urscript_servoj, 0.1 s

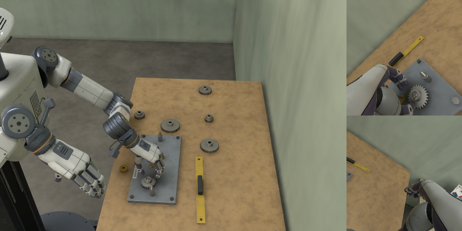R joints 104 69 -62 119 -94 100 -132, 456 -299 357, 0 0 -100, 100 0 0, 96, tips 15 -12 123, 21 106 124, 4 106 125, -13 107 122, -28 104 102. L joints 46 15 -54 110 16 -104 60, 528 21 60, 0 0 -100, -100 -5 0, 35, tips 15 -22 124, 24 -74 125, 7 -71 125, -10 -41 64, -21 -39 58. Torso joints 690. Camera 840 -865 1105, -19 74 -64, 97 23 -1
servoj([1.8215, 1.1977, -1.0799, 2.0795, -1.6362, 1.7439, -2.3002]) # right
rq_move(0) # right
set_thumb([0.015, -0.012, 0.123]) # right
set_index([0.021, 0.106, 0.124]) # right
set_middle([0.004, 0.106, 0.125]) # right
set_ring([-0.013, 0.107, 0.122]) # right
set_little([-0.028, 0.104, 0.102]) # right
servoj([0.8054, 0.2591, -0.9489, 1.9281, 0.2737, -1.8237, 1.0457]) # left
rq_move(161) # left
set_thumb([0.015, -0.022, 0.124]) # left
set_index([0.024, -0.074, 0.125]) # left
set_middle([0.007, -0.071, 0.125]) # left
set_ring([-0.010, -0.041, 0.064]) # left
set_little([-0.021, -0.039, 0.058]) # left
set_torso([0.690])

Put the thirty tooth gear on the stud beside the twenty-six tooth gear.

servoj([1.8225, 1.1948, -1.0802, 2.0793, -1.6367, 1.7456, -2.2983]) # right
servoj([0.8005, 0.3643, -0.8723, 1.9835, 0.3451, -1.8090, 0.9901]) # left
rq_move(159) # left
set_thumb([0.015, -0.021, 0.124]) # left
set_index([0.023, -0.072, 0.126]) # left
set_middle([0.007, -0.072, 0.125]) # left
set_ring([-0.010, -0.041, 0.065]) # left
